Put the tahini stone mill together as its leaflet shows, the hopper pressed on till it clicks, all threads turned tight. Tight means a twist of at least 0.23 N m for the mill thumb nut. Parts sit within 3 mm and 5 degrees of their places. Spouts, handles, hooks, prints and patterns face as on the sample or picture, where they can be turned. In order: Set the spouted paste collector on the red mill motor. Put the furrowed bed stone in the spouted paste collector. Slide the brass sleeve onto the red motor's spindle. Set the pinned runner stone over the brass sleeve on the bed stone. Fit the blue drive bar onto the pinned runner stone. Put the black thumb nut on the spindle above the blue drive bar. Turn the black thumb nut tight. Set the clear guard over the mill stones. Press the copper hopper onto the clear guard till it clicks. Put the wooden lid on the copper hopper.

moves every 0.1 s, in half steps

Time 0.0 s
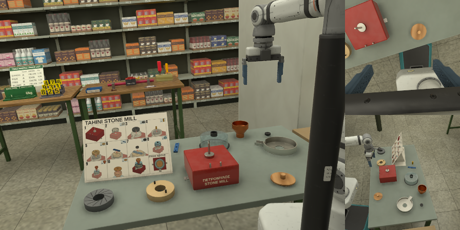C519 R579555486500600499600500492110e609497397

hold
hold
Re500494500
Re500488500
R500502500e500480500
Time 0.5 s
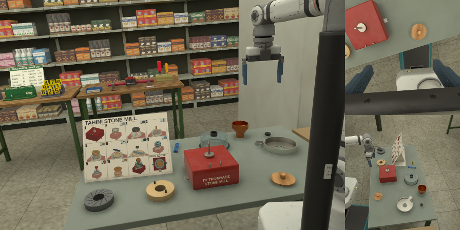C519 R579555486500600500600500492110e609496397

Re500476500
Re500470500
Re500466502
Re500462502
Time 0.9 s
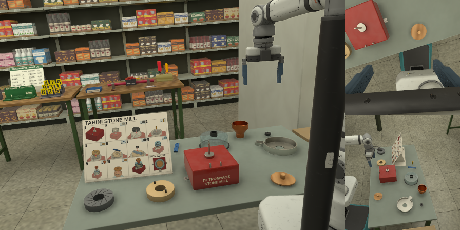C519 R579555486500600499600500492110e609490398

Re498460504
Re498458504
Re498458506
R500500500e498458508
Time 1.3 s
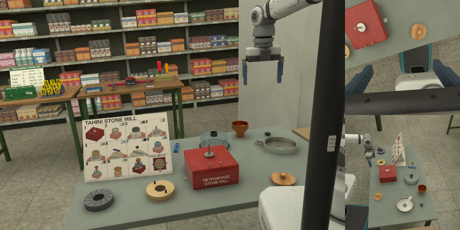C519 R579555486500600499600500492110e609481398

Re498458508
Re498458510
Re496458510
Re496460510
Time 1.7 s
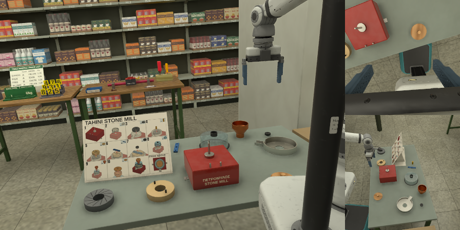C519 R579555486500600499600500492110e608472400

Re498466510
R500498502e498472508
Re498478506
Re498484504
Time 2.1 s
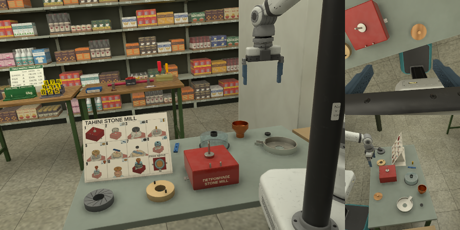C519 R579555486500600499600500492110e608466402

R500498500
hold
hold
R506498512500500500460
R513500528500502500460
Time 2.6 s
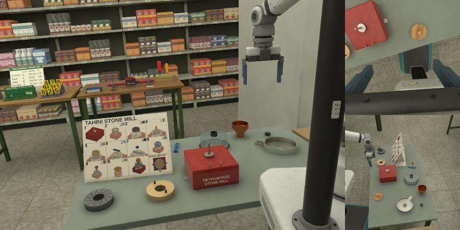C519 R580555486500600499600500492108e608465403

R523524552500508500460
R533550571500514500460
R536568579500520500460
R538570581500522500460
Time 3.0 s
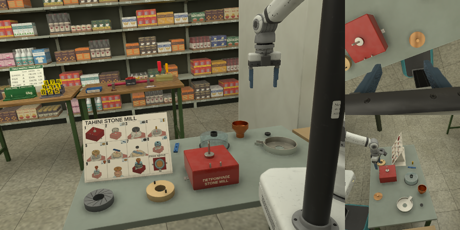C519 R586563500500600499599500483072e605467417

R538572581502524500460
R538572581502526500465
R536574581502526498500
R536574581502524498500
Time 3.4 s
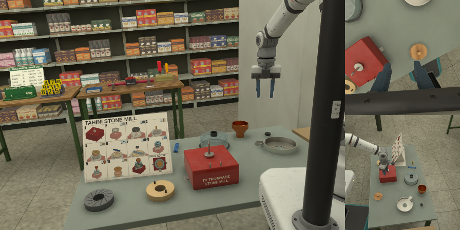C519 R593579516500600499594500466036e605474436

R536574581502524500500
R538572581502524500500
R536572579500526500500
R536574579502526500500
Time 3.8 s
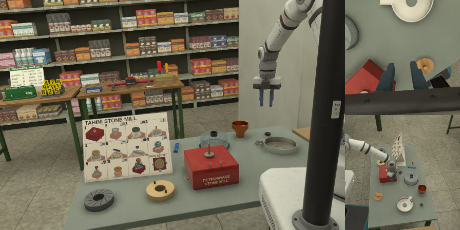C519 R601594533500600499586500450028e606485455

R536574579502524500500
R536574579502524500500
R536574579502524500500
R536576579502526500500
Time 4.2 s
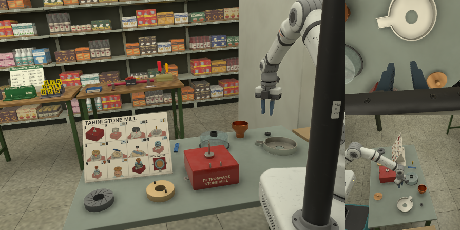C519 R608610550500600499576500435028e610500471

R535576577500526500500
R535578577500524500500
R535580575502524498500
R533580571502524498500
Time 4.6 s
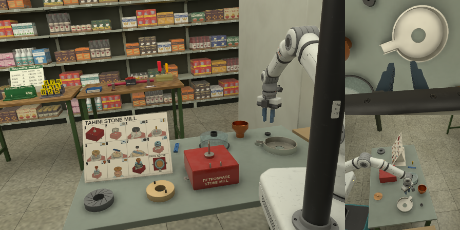C519 R616627566500600499563499423028e613521485

R529582561502520500500
R521582548502514500500
R511568528502508500500
R504548510
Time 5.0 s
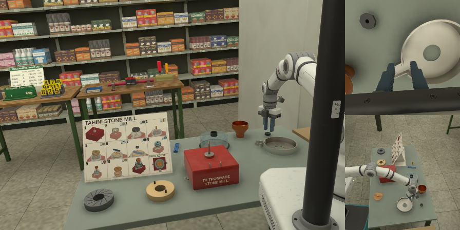C519 R620644576500600499554499416028e616543493

R500524502
R500508500
hold
hold
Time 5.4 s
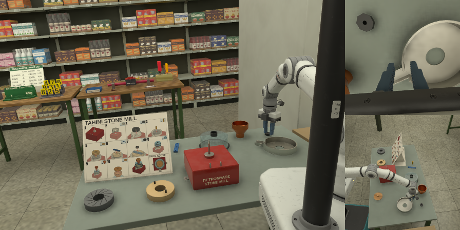C519 R620647576500600500554500416028e616545493

hold
hold
R496516498
R494532496
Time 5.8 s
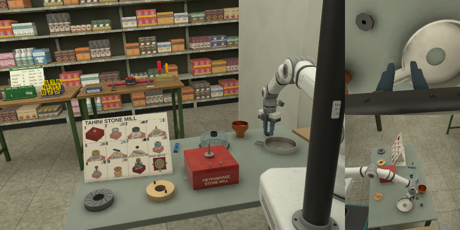C519 R620649575500600500554500416028e616546493

R496542496
R498540498
R500536498
R500528500
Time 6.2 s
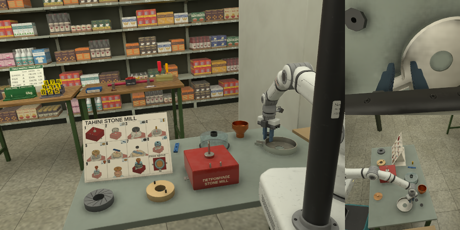C519 R620657575500600500554500416028e616551494

R500516500
R500506500
hold
R500498500500500500472
hold
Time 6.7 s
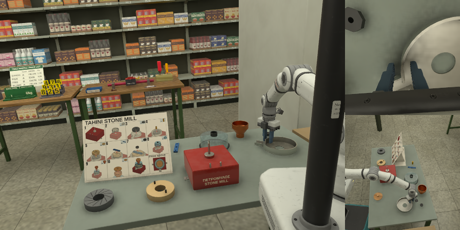C519 R620659575500600500554500416028e616553494

hold
hold
hold
hold
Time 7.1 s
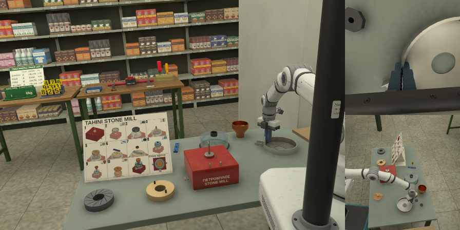C519 R620659575500600500554500416002e616553494

hold
hold
R500482500
R494464496500498500500
R476444478500492500500
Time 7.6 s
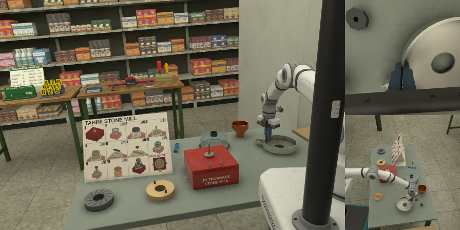C519 R619655575499600501555501417002e616550494

R453440455496484498500
R441444445496474498500
R443456445496464498500
R447464447498460500500
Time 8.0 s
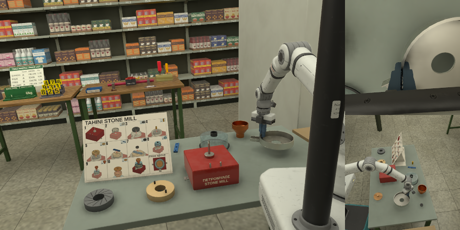C519 R607645564500600500572501430002e610532489

R449466449498460500500
R447466451498462498500
R449466451496462498500
R447466451496462498500
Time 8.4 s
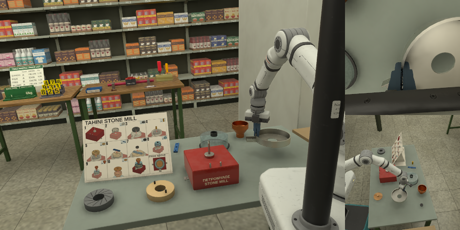C519 R597639554499600500588501453002e604520484

R449468451498462498500
R449468451498460498500
R449468451498460498500
R449468451498462498500
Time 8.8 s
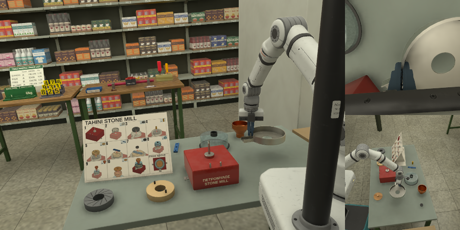C519 R586633544500600500598500480002e598510478

R447468451498462498500
R447468453498462498500
R449468453500462498500
R449470451500462498500
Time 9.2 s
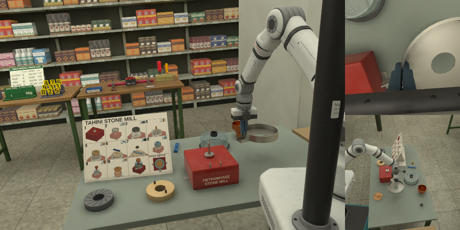C519 R575627534499600500600501508002e592502471

R449470449498460498500
R449470451498460498500
R449468453500462498500
R449468451500462498500
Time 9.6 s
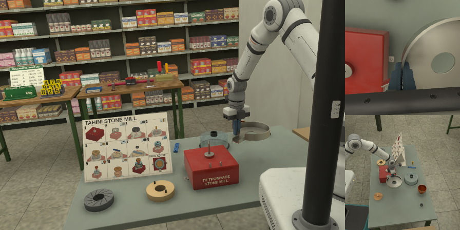C519 R564621524499600500593501536002e587496463

R449468451500462498500
R449472451500462498500
R447472453500462498500
R447470451500460498500
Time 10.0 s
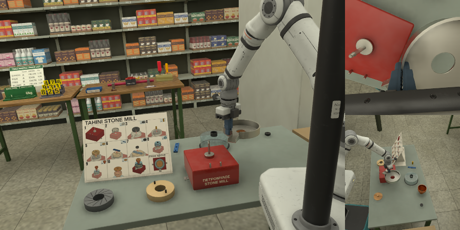C519 R553615513499600499579501561002e582490456

R449470451500460498500
R449470451502462500500
R449472451502462500500
R447474451502462498500
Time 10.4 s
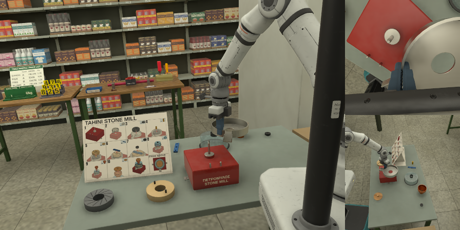C519 R542610503499600499558501581002e579486448

R447474451500462498500
R445474451500462498500
R445480449502462498500
R445502449502466500500
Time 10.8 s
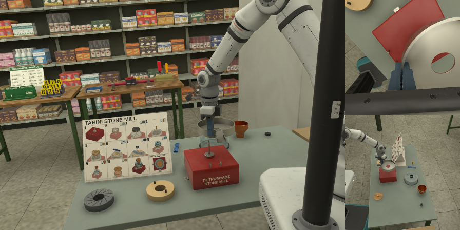C519 R530606492500600499533501594002e574484441

R449526453502474500500
R469548471502486500500
R488558490
R500562500
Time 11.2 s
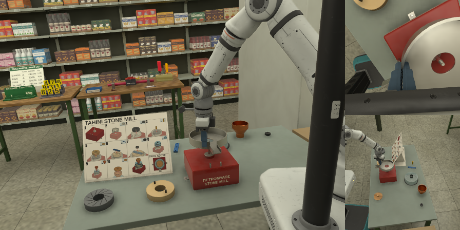C519 R525617487499600499524501597002e568487441

R502560502
R502554502502500498500
R502542500
R502522500
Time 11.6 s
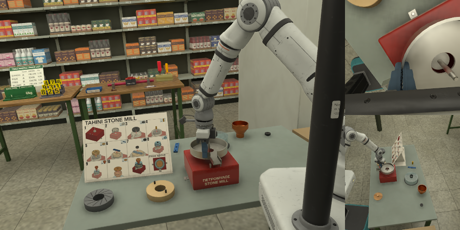C519 R525628487500600498524502597002e563494447

hold
R500496500
hold
hold
R502500500504500498500
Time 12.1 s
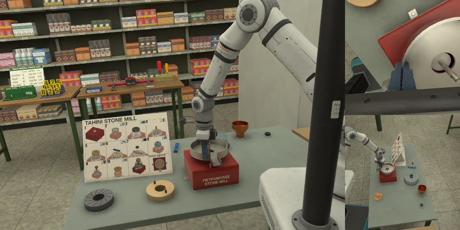C519 R525629487500600499524501597002e563494447

R504504500506500498500
R504506500
R502508500
R502508500
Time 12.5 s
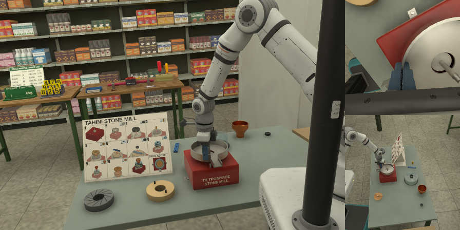C519 R525631487500600500524500597002e562495448

R500508500
R500508500
R500508500
R502508500
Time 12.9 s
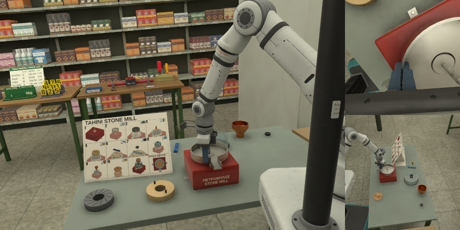C519 R525633487500600500524500597002e561497449

R502508500
R502508500
R500504500
hold
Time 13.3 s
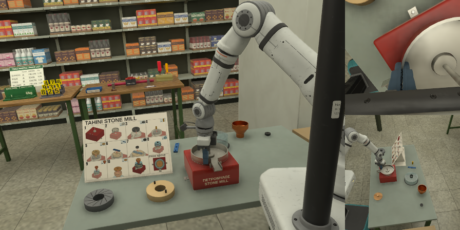C519 R525635487500600500524500597002e560498449

hold
R500498500502500498514
R500498500500500500500
R500486500
R502472500
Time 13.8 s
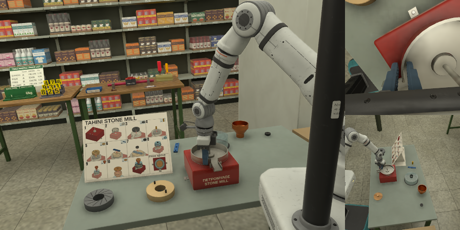C519 R525634487500600500524500597014e561497449

R500458500
R500454498
R500458500
R502468500
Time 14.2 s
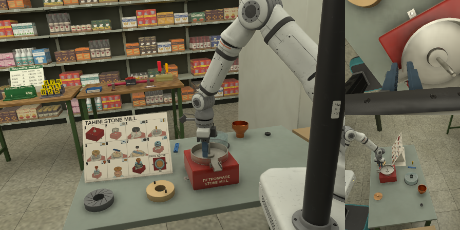C519 R525626487500600500524500597016e564492445

R500482500
hold
hold
hold
B500500501
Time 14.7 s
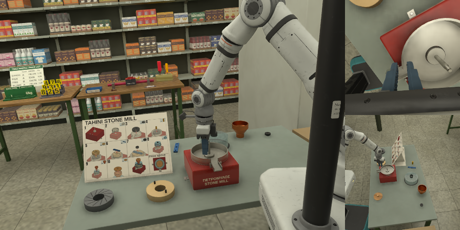C519 R525623487500600500524500597016e565491444

B503500509
B508500525
B513501547
R498500500 B517501567
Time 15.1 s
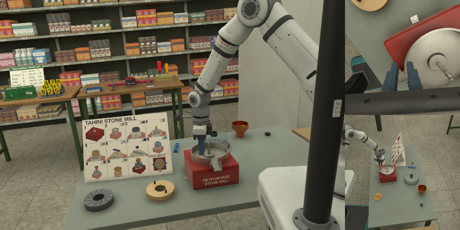C519 R520623486500600500519500598016e563491445

R496500496 B520502581
B522503588
B522504590
B521505583
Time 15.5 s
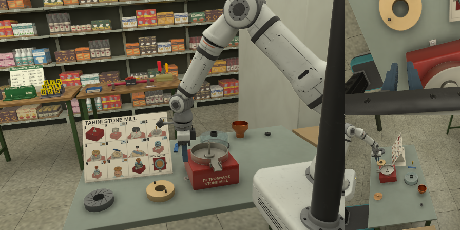C519 R502623474500600500499500600016e552491443

B517507565
R500500502 B511507542
R502498502
hold
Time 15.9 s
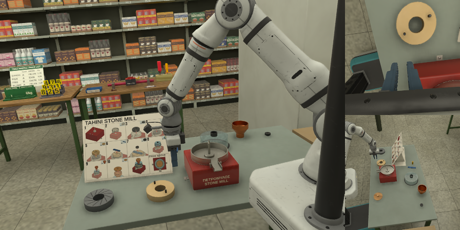C519 R494623468500600500489500599016e546491441

R502500502
hold
hold
hold
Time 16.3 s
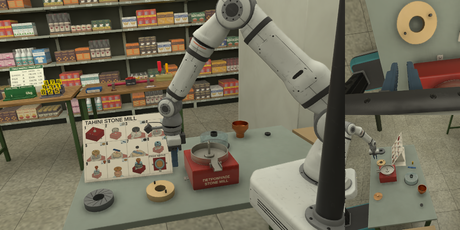C519 R494623467500600500489500599016e546491441

hold
hold
hold
B500500500
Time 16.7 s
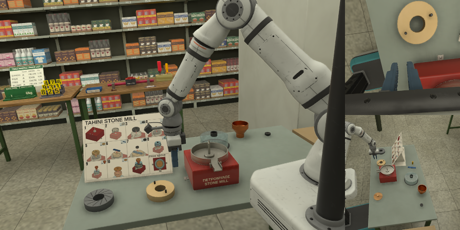C519 R494623467500600500489500599016e546491440

B504500504
B513500514
B524501529
R498502502 B534501541
